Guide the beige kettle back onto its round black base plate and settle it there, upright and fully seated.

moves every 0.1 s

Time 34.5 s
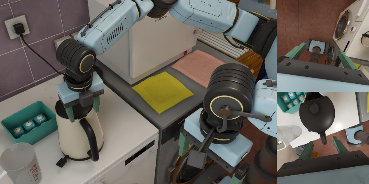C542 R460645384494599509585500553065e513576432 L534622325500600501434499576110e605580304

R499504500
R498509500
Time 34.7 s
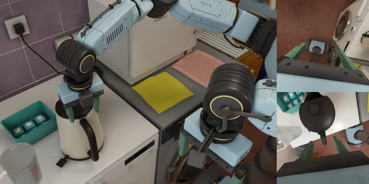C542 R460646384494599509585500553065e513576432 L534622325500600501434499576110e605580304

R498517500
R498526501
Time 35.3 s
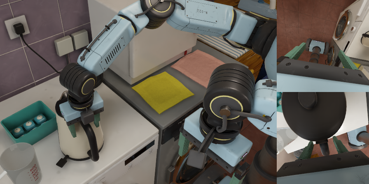C542 R458665385494599509585500553065e511584430 L534622325500600501434499576110e605580304

R499519500499499500500e502499488
R500512501e501499492
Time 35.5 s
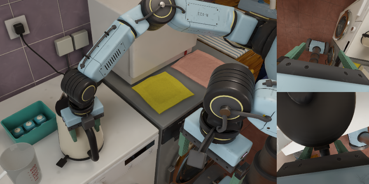C542 R458669385494599509584500554065e511584427 L534622325500600501434499576110e605580304

R500504501500500500500
hold
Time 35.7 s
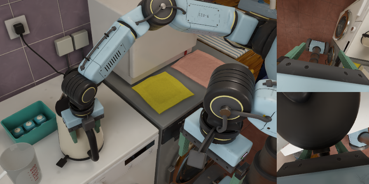C542 R458671386494599509584500554065e511584426 L534622325500600501434499576110e605580304

hold
R501500501500500500460
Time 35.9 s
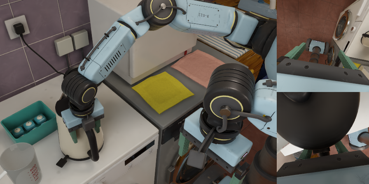C542 R458671386495599509584500554064e511584426 L534622325500600501434499576110e605580304

R502500502500500500460
R501500502500500500460
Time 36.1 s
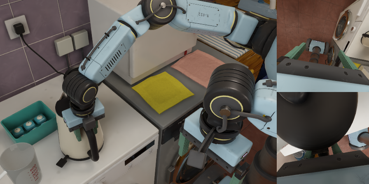C542 R458671386495599509584500554044e511584427 L534622325500600501434499576110e605580304

R500500501500500500460
R500500500500500500471
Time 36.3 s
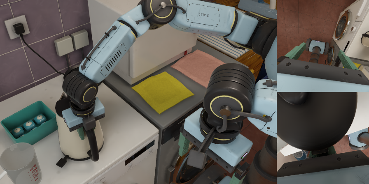C542 R458671386495599509584500554023e511584427 L534622325500600501434499576110e605580304

Re499502503
R500498500
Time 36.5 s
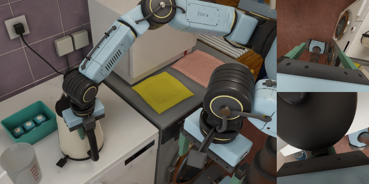C542 R458671386495599509584500554023e511584428 L534622325500600501435499576110e605580304

R500495500
R500489501
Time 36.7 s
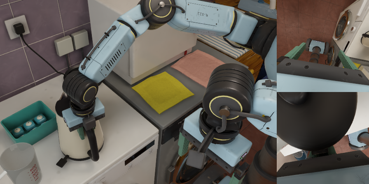C542 R459670386495600508584500554023e511584428 L534622325500600501434499576110e605580304

R499482502
R499478504
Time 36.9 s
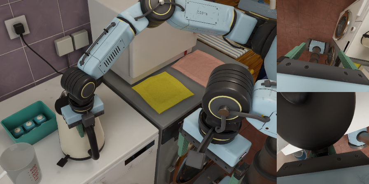C542 R458667387496600507584499554024e511583429 L534622325500600501434499576110e605580304

R499479506
R499484506
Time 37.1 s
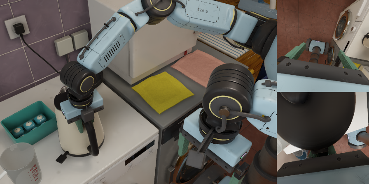C542 R458664388496600507585500553023e511581431 L534622325500600501434499576110e605580304

R500485504
R500489502
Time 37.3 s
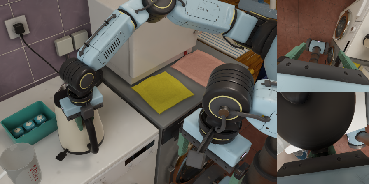C542 R458662389496600507585500553023e511580432 L534622325500600501434499576110e605580304

R500492501503500502500
hold
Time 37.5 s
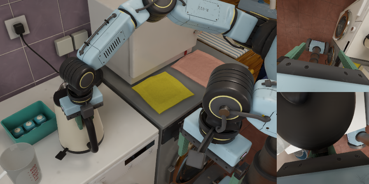C542 R458662389496600507585500553023e512580432 L534622325500600501434499576110e605580304

R501495500503500502500
hold
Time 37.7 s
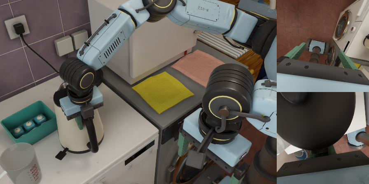C542 R458662389496600508585499553023e512580432 L534622325500600501434499576110e605580304

hold
R500495500503500502500
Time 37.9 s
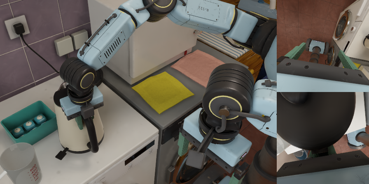C542 R458662389495600508585500553023e512580432 L534622325500600501434499576110e605580304

hold
R501494502
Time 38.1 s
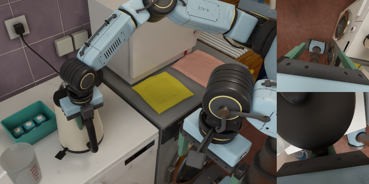C542 R458662389495599509585499553023e512580432 L534622325500600501434499576110e605580304

R503490505502501502500
R504485511503502503500
